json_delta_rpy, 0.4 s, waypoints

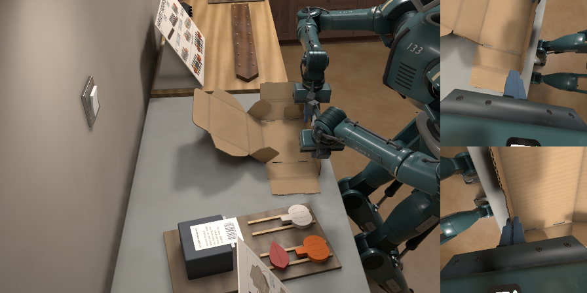R 361 -67 47, 5 0 -100, 100 1 5, 3. L 382 182 104, 3 -51 -86, -100 -2 -2, 0. Base. Camera 606 1173 927, 3 -78 -62, -100 0 -5

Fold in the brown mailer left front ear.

{"right": {"position": {"x": -0.1, "y": 0.1, "z": 0.0}, "rotation": {"roll": 0.1, "pitch": 0.1, "yaw": 0.1}, "grip": 0.00}, "left": {"position": {"x": -58.0, "y": 1.7, "z": -52.3}, "rotation": {"roll": 1.1, "pitch": 0.3, "yaw": 0.0}}, "base": {"forward": -0.1, "left": -0.1, "turn_left": 0.0}}
